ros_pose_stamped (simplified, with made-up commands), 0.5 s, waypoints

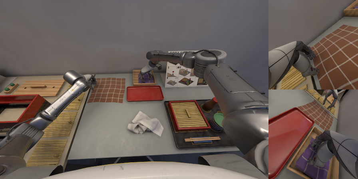R 735 -146 861, 0 -21 -98, 0 98 -21, 42, tips 14 22 134, 25 80 135, 7 80 135, -11 80 131. L 674 311 871, 5 -2 -100, -100 7 -5, 41, tips 14 -22 135, 25 -80 136, 7 -80 136, -11 -80 131. Base. Head -3 50. Camera 134 -3 1453, 64 -3 -77, -5 -100 0
right_pose: {position: {x: 0.7355, y: -0.1461, z: 0.8607}, orientation: {x: 0.000, y: 0.995, z: -0.104, w: 0.000}}
right_gripper: {position: 0.0417}
right_thumb: {thumb_x: 0.0139, thumb_y: 0.0219, thumb_z: 0.1337}
right_index: {index_x: 0.0247, index_y: 0.0798, index_z: 0.1354}
right_middle: {middle_x: 0.0066, middle_y: 0.0797, middle_z: 0.1351}
right_ring: {ring_x: -0.0114, ring_y: 0.0802, ring_z: 0.1310}
left_pose: {position: {x: 0.6739, y: 0.3110, z: 0.8707}, orientation: {x: -0.681, y: 0.731, z: -0.023, w: 0.009}}
left_gripper: {position: 0.0415}
left_thumb: {thumb_x: 0.0138, thumb_y: -0.0219, thumb_z: 0.1346}
left_index: {index_x: 0.0248, index_y: -0.0797, index_z: 0.1355}
left_middle: {middle_x: 0.0066, middle_y: -0.0795, middle_z: 0.1355}
left_ring: {ring_x: -0.0115, ring_y: -0.0803, ring_z: 0.1311}
base: {forward: 0.0000, left: 0.0000, turn_left: 0.000}
head: {pan: -0.051, tilt: 0.873}

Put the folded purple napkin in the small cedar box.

right_pose: {position: {x: 0.7354, y: -0.1433, z: 0.8496}, orientation: {x: 0.001, y: 0.995, z: -0.104, w: 0.001}}
right_gripper: {position: 0.0416}
right_thumb: {thumb_x: 0.0139, thumb_y: 0.0218, thumb_z: 0.1335}
right_middle: {middle_x: 0.0066, middle_y: 0.0791, middle_z: 0.1351}
right_ring: {ring_x: -0.0114, ring_y: 0.0794, ring_z: 0.1310}
left_pose: {position: {x: 0.6740, y: 0.3108, z: 0.8707}, orientation: {x: -0.681, y: 0.731, z: -0.023, w: 0.009}}
left_gripper: {position: 0.0416}
left_thumb: {thumb_x: 0.0141, thumb_y: -0.0217, thumb_z: 0.1346}
base: {forward: 0.0002, left: -0.0001, turn_left: 0.000}
head: {pan: -0.050, tilt: 0.873}
